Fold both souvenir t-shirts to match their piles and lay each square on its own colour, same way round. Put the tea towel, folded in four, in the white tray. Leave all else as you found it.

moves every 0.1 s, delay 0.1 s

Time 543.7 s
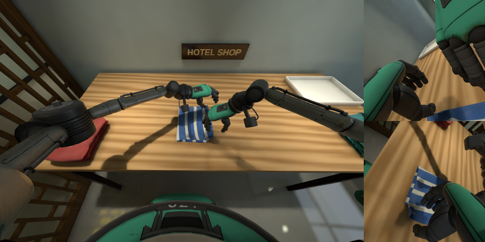C553 R537606323514599496405514527042t515518625i521575625m504575625r487576622l472578610e617551263 L532605359545588516417548473042t515481624i521425625m504425625r487425622l472422609e424553298 E500548

R513489500502508507500 L482485496497488504500
R511491500502507506500 L482489495497489503500
R510493499502506504500 L481492496497489504500
R509495499501505504500 L480494499498489504500
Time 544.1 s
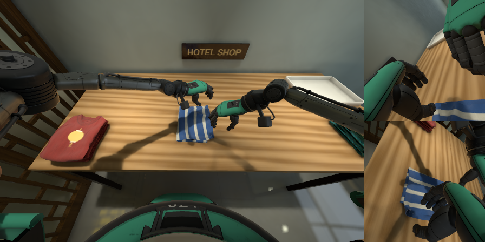C553 R542601323504600499407504538042t515518625i521575625m504575625r487576622l472578610e621547256 L524599357538590520420543458042t515481624i521425625m504425625r487425622l472422609e425520301 E500548

R508497500501504503500 L482495501498491504500
R506498500501503502500 L487498501498494503500
L493499501499497502500
hold
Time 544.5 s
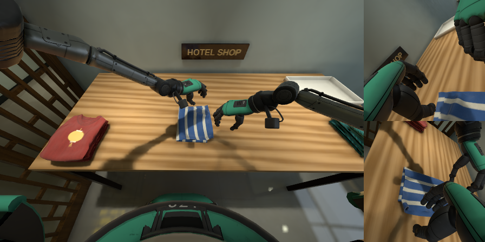C553 R545600323500600500410500543042t515518625i521575625m504575625r487576622l472578610e623544252 L517598358532592522424539447042t515481624i521425625m504425625r487425622l472422609e431507300 E500548

hold
hold
hold
hold
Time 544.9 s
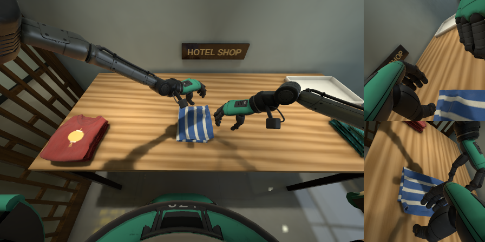C553 R545600323500600500410500543042t515518625i521575625m504575625r487576622l472578610e623544252 L517598357531592522424538447042t515481624i521425625m504425625r487425622l472422609e431507300 E500548

L500500500 B499497506
B496492518
B494486532
B491480544
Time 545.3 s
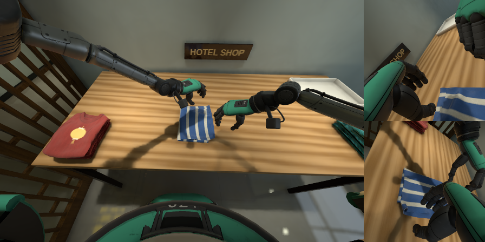C553 R545600322500600500410500543042t515518625i521575625m504575625r487576622l472578610e623544252 L517598357531592522424538447042t515481624i521425625m504425625r487425622l472422609e432507299 E500548

B489475555
B488471565
B488468572
B487466576
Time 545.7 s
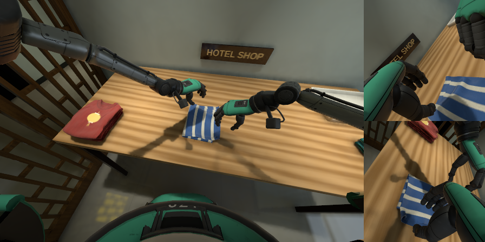C553 R545600323500600500410500543042t515518625i521575625m504575625r487576622l472578610e623545253 L517598358531592522424538447042t515481624i521425625m504425625r487425622l472422609e431507300 E500548

B486466577
B486467575
B487469570
B488471564
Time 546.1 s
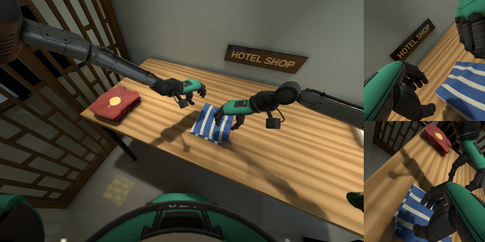C553 R545600323500600500410500543042t515518625i521575625m504575625r487576622l472578610e623545253 L517598358531592522424538447042t515481624i521425625m504425625r487425622l472422609e431507300 E500548

B490475555
B492481543
B494487529
B497493515
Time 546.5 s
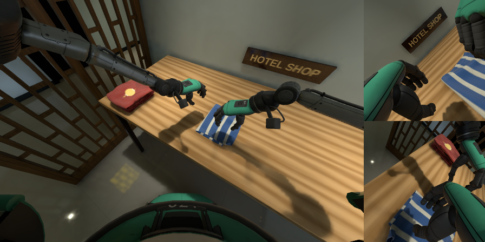C553 R545600323500600500410500543042t515518625i521575625m504575625r487576622l472578610e622545252 L517598358531593522424538447042t515481624i521425625m504425625r487425622l472422609e430507300 E500548

hold
hold
hold
hold
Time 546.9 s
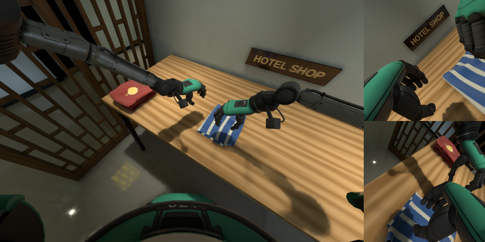C553 R545600323500600500410500543042t515518625i521575625m504575625r487576622l472578610e623544252 L517598357531592522424538447042t515481624i521425625m504425625r487425622l472422609e431507300 E500548

R501500500t500502500r500499500l500501500
R504500507499499500500t500504500i500499500r500497500l500497500
R507500515499497500500t501513498i500494499m500497500
R511501526498495499500t500502500i500499500m499500500
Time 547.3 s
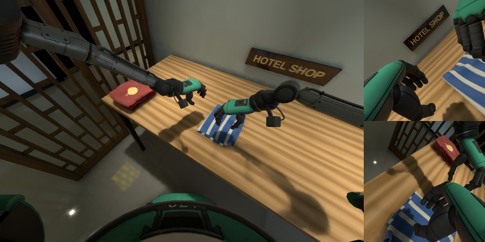C553 R546600326500600499409501541036t515523624i521573625m504574625r487573622l472576610e622546254 L517598358531592522424538447042t515481624i521425625m504425625r487425622l472422609e431507300 E500548

R514503533498494499500t500510498i500494500m500497500
R513504537497494499500t499495501i500501501m500499501
R511505538497494499500m500499500
R508506538498493498500i500502500
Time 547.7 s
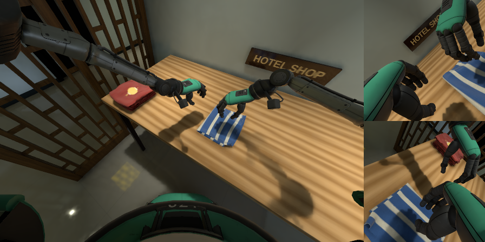C553 R552602340502600495405503532033t515524624i521571626m504572626r487573622l472575610e615552265 L517598358531592522424538447042t515481624i521425625m504425625r487425622l472422609e431507300 E500548

R506508538498494498500
R502511538498495498500
R498513537498495498500
R494515536499495498500
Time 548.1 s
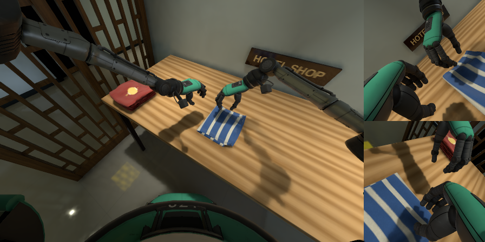C553 R553606356504600491403506524035t515522625i521572625m504573625r487573622l472575610e602555280 L517598358531592522424538447042t515481624i521425625m504425625r487425622l472422609e431507300 E500548

R492516533499496499500
R492514526500497499500
R493511519500498498500
R496506510
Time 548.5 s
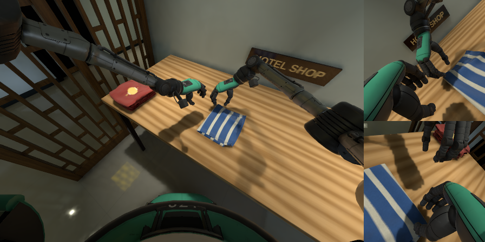C553 R550612368506599489402508519035t515522625i521572625m504573625r487573622l472575610e588556291 L517598358531592522424538447042t515481624i521425625m504425625r487425622l472422609e431507300 E500548

hold
hold
hold
hold
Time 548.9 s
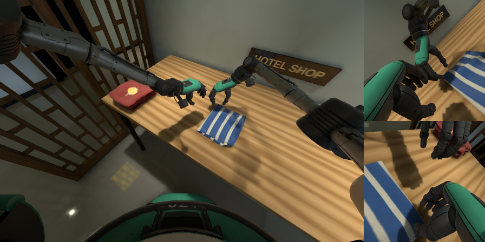C553 R550613369507599490402509519035t515522625i521572625m504573625r487573622l472575610e586555292 L517598358531592522424538447042t515481624i521425625m504425625r487425622l472422609e431507300 E500548

L502501497499501500500
L508505489496503500500
L517510477492506501500
L523514466489508502500
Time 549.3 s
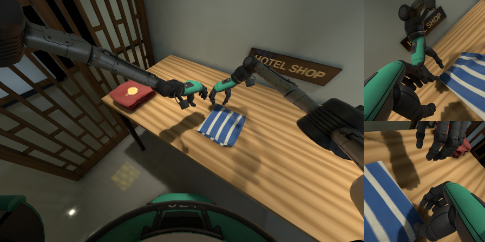C553 R550613369507599490402509519035t515522625i521572625m504573625r487573622l472575610e587555291 L521600352531594515421534449042t515481624i521425625m504425625r487425622l472422609e431510300 E500548

L528516457487510503500
L530516451485512505500
L528515449485511507500e505528506
L525513451486509509500e502534505
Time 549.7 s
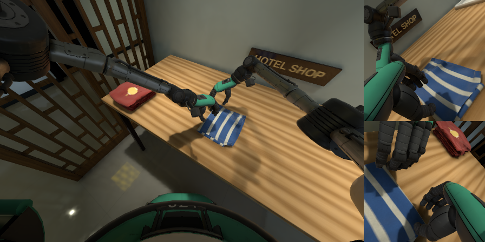C553 R550613369507599490402509519035t515522625i521572625m504573625r487573622l472575610e586555291 L532607332525596490412518456042t515482624i521425625m504425625r487425622l472422609e433518303 E500548

L521510459489505510500e503538504
L517506469491501511500e503539502
L512502482495495512500e504539500
L508499496499488512500e503539497
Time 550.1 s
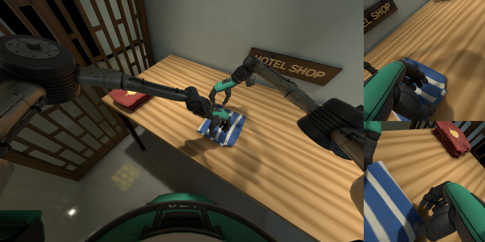C553 R550613369507599490402509519035t515522625i521572625m504573625r487573622l472575610e587555291 L539610318509597477410498456042t515482624i521425625m504425625r487425622l472422609e435534304 E500548

L503494509502482510500e503538495
R500500500 L497491521503476508500e503537493
L490490530504471507500e502536492
L484489535505467505500e502533491
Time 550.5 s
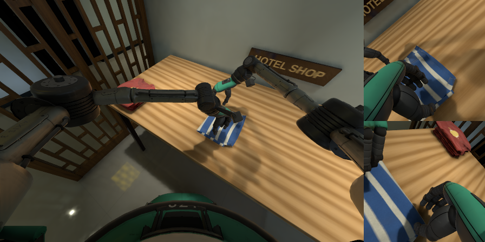C553 R550613369507599490402509519035t515522625i521572625m504573625r487573622l472575610e586555292 L538607326503598482430489429042t515482624i521425625m504425625r487425622l472422609e436550301 E500548

L478489535505466504500e502530490
L474489532505467503500e502525489
L473492528504470502500e502521490
L475494522503475501500e501516492
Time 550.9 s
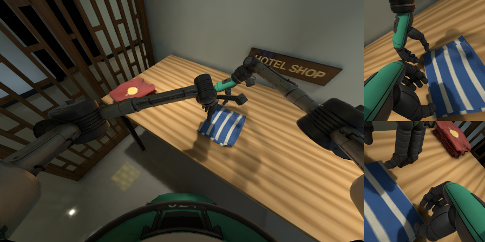C553 R550613369507599490402509519035t515522625i521572625m504573625r487573622l472575610e586555292 L528602340506599491472493404042t515482624i521425625m504425625r487425622l472422609e436561297 E500548

L479497516502481501500e501512494
L487497510502488501500e501507497
L494499504501495501500e501503499
hold
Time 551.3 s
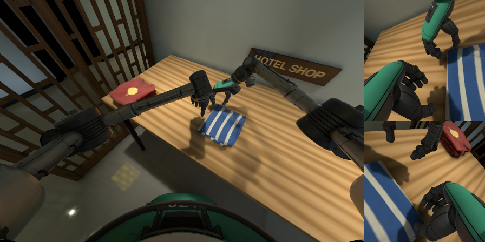C553 R550613369507599490402509519035t515522625i521572625m504573625r487573622l472575610e586555291 L522601345507600494492495400042t515482624i521425625m504425625r487425622l472422609e436565295 E500548

hold
hold
L501502498500497500500t500497500i500503500m500503500r500503500l500503500
L502505497500493500500t501494499i500501500m500501500
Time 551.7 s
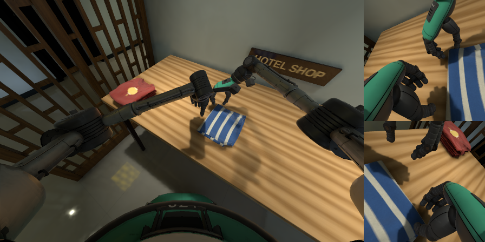C553 R550613369507599490402509519035t515522625i521572625m504573625r487573622l472575610e586555292 L522602345507600494494495400041t515481624i521425625m504425625r487425622l472423609e437565295 E500548

L503508495499490500500t501486497i500505499m500503499
L503510494499487500500t500498500i500501500m500501500
L503511493499486500500t500494499i500504499m500503499
L503511494499485500500t500507502i500499501m500500501
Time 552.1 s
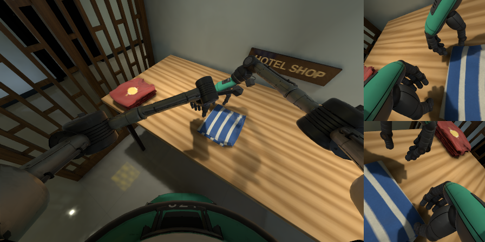C553 R550613369507599490402509519035t515522625i521572625m504573625r487573622l472575610e586555292 L523606342508599494511493401030t515473623i521429625m504428625r487428622l472425609e441568293 E500548

L503511494499485500500
L503511494500486500500t500506501
L504511493500486499500
L503511494499486499500
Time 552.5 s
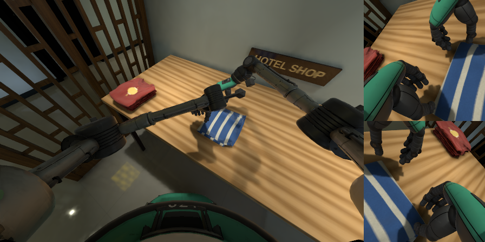C553 R550613369507599490402509519035t515522625i521572625m504573625r487573622l472575610e586555292 L525610340510599496532493406036t515478625i521428626m504427626r487428622l472425609e447571291 E500548

L503508495499488500500
L501506496500491500500
hold
hold
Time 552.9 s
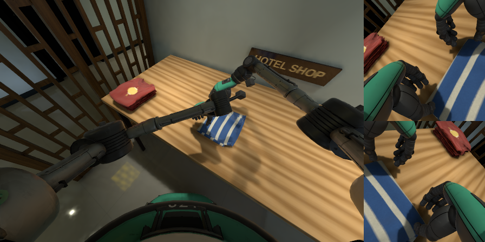C553 R550613369507599490402509519035t515522625i521572625m504573625r487573622l472575610e586555292 L526613338511599497544492411036t515479624i521428626m504427626r487428622l472425609e450573290 E500548

hold
R499503499m500499500 L500503500t500502500i500498500m500498500r500498500l501498500
R498507499 L500508500
R497513499 L500513501
R496516499 L499516501e498502499
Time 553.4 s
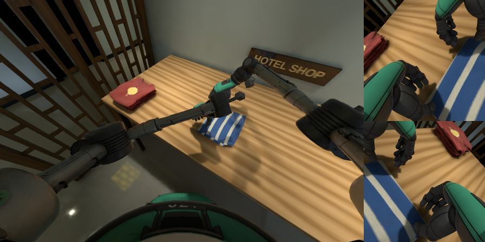C553 R549615369507599490402509519035t515522625i521572625m504572625r487573622l472575610e586557291 L526615339511599497544492411039t515480624i521426626m504426626r487426622l473423609e451574289 E500548

R495517498 L498518500499500500500
R496517498500500501500e496503500 L498517501
R496514499 L499514500
R497509499 L499510500
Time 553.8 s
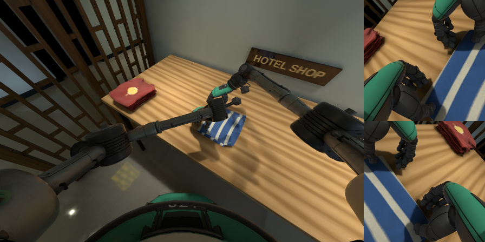C553 R548622368506599490402508519035t515522625i521572625m504572625r487573622l472575610e583558292 L525623339511599496544491411040t515480624i521426626m504426626r487426622l473423609e450575288 E500548

R498505499 L499505500
hold
L500500500
hold
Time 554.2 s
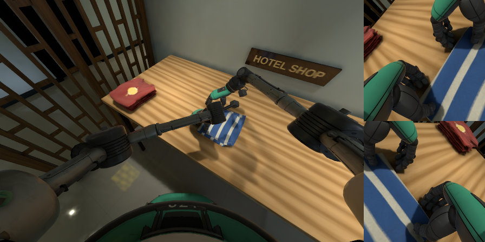C553 R547624368506599490402508519035t515522625i521572625m504572625r487573622l472575610e583559292 L525625339511599496544491411040t515480624i521426626m504426626r487426622l473423609e450575288 E500548

Rt500502500i500498500m500498500r500498500l500499500 Lt500499500i500501500m500501500r500502500l500503500
Rt501506499i500497500m500499500r500494500l500493500 Lt500494499i500504499m500502499r500506500l500507500
R499500500t500503500i500498500m500499500r500498500l500499500 L499499501t500497500i500503500m500503500r500503500l500502500
R498500500t500505499i500498500m500499500r500495500l500495499 L499499502t500495499i500503499m500502499r500505500l500504500
Rt501512497i500494498m500497499r500496500l500496499 L499500502t501488498i500506499m500504499l500503500
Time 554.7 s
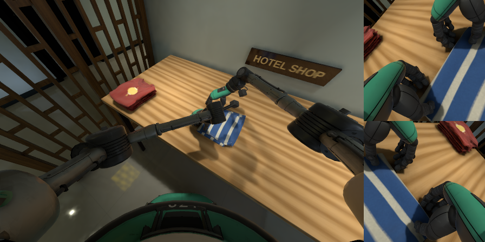C553 R547624368506599490402508519029t515526624i521569625m504570625r487569622l472571610e583559292 L525625339511599496544491411033t515477624i521429625m504428625r487430622l473428609e450575288 E500548

R498499500t500502500i500497500m500496500r500498500l500497500 L499500502t500498500i500503500m500504500r500502500l500502500
Rt500504500i500497500m500499500r500498500l500497500 L499500502t500497500i500502500m500502500r500502500l500503500
Rt501511497i500494499m500497499r500498500 L499499502t499503502i500499501m500500501l500502500
R499500500t502524491i500487496m500494498r500496500l500496500 L499499502t500499501i500503501m500504501r500504500l500504500
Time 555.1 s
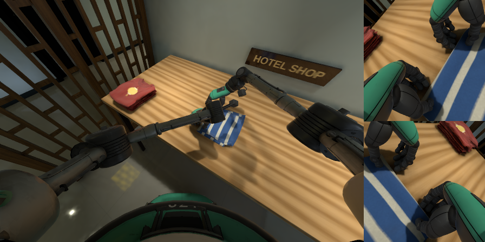C553 R546624368506599490402508519017t516534623i521564625m504567625r487565622l472566609e583559292 L524625340511599496544491411025t515472624i521432625m504431625r487433622l473432609e450575288 E500548

R498500500t502523491i499487496m500493498 Lt500498500m500504500
Rt501514494m500494499r500497500l501497500 L499500501t500495500i500506500m500506500r500504500l500504500
R498499500i499491497r500497500l501497500 L498500502t500496499i500503499m500502499r500505500l500505500
Rt502509496i500490497m500497500r500497500l500497500 Lt500490497i500506498m500503499
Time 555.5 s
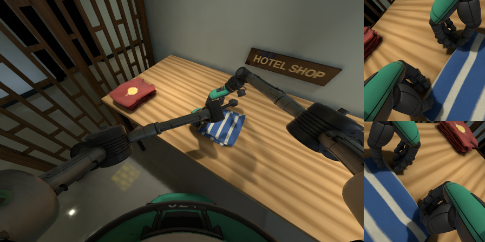C553 R546624368506599490402508519000t516548618i520560624m504559623r487561622l473563609e582559292 L524625341511599496544491411016t515468624i521437625m504437625r487438622l473436609e450575288 E500548

R498499501t502509497i500489497m500497500r500497500l500497500 L499499502t500497500i500504500m500505500
Rt502510496i500488496 Lt500496499i500503500m500502500r500502500l500502500
R499500500t502510496i499487496m501497500r500497500l500498500 L499499501t499504502i500499501r500502500l500502500
Rt502511495i499486495m501497499r500497500l500497500 L499500501t500500501i500501500m500501500r500502500l500502500
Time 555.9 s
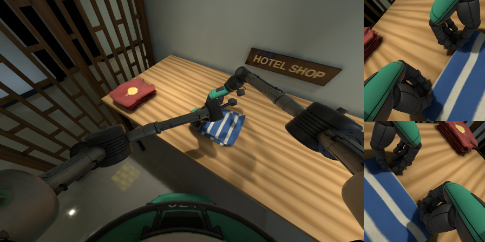C553 R545624368506599490402508519000t516550618i521559625m504557623r487558622l472560609e582559292 L523625342511599496544491411009t515464623i521441625m504439625r487442622l473440609e450575288 E500548

Lt500495499i500503499m500502500r500504500l500504500
Rt502512495i500486495m500497499r500498500l500498500 Lt500499500i500502500m500501500l500502500
Lt500496500i500504500m500505500r500506500l500505500
Ri499485494l500499500 Lr500506499l500505500
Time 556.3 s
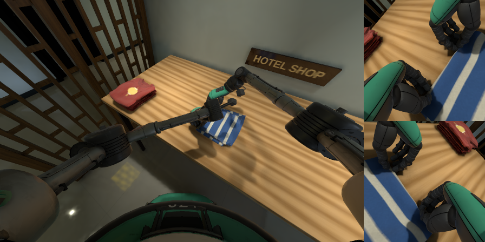C553 R545624368506599490402508519000t516550619i521559625m505555623r487555622l472557609e582559292 L523625342511599496544491411006t515463624i521443625m504442625r487446622l472443609e450575289 E500548

Rt502513494i499484494m500497499r500498500l500498500 Lt500496500i500504500m500505500r500506499l500505500
Lt500496500i500504500m500505500r500505500l500505500
Lt500496500i500504500m500505500l500504500
Rt502513493m500496499 Lt499495500i500505500m500505500
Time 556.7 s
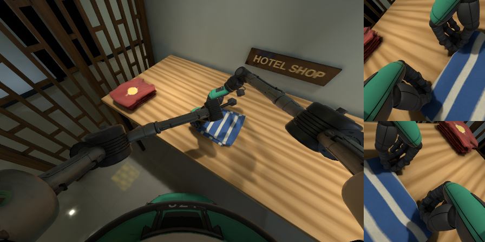C553 R545624368506599490402508519000t516550620i522559626m504554623r487553622l472555609e582559292 L523625342511599496544491411000t516459625i521447626m504448625r487453622l472450609e450575289 E500548

Ri498483494l500499500 Lt499494500i500505499m500505500
Rr500499500 Li500506499
Rt503511494 Lt501489496i499507498m500503499
Rt500488506i499499501m500502503r500497500l500498500 Lt502476491i498514494m501507496
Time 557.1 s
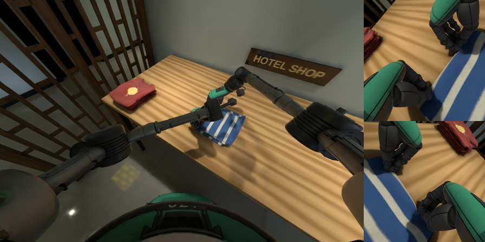C553 R545624368506599490402508519000t515552619i522555625m504553623r487552622l472554609e582559292 L523625342511599496544491411000t515458626i521449626m504452626r487453622l472451609e450575289 E500548

Rt500491505i499496500m500499502r500495500l500495500 Lt504467485i498519492m501510495
Rt500492505i499494500m500498502
Rt500496503i499492498m500496500
Rt501498502i499492498m500495500l501499500
